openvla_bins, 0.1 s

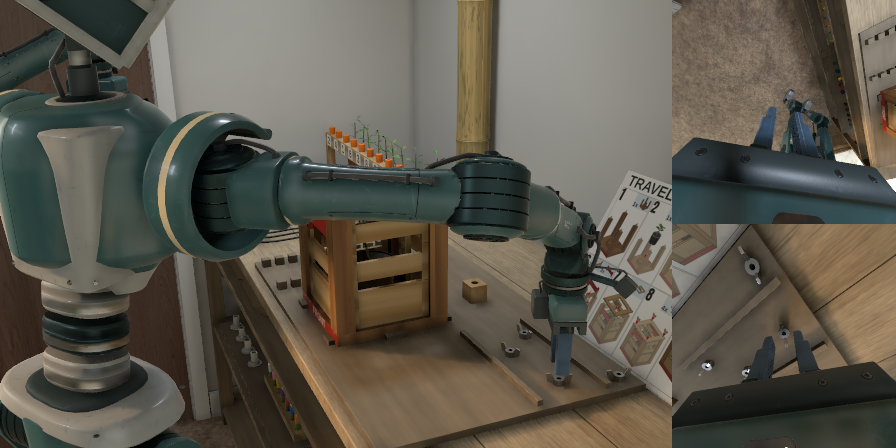R 340 208 1130, 4 94 34, -11 34 -93, 27. L -456 -167 1469, 5 94 32, 94 7 -33, 22. Base. Camera 638, -4 -94 -33

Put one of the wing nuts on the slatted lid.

128 133 130 128 128 128 63 128 128 128 128 128 128 52 128 128 128
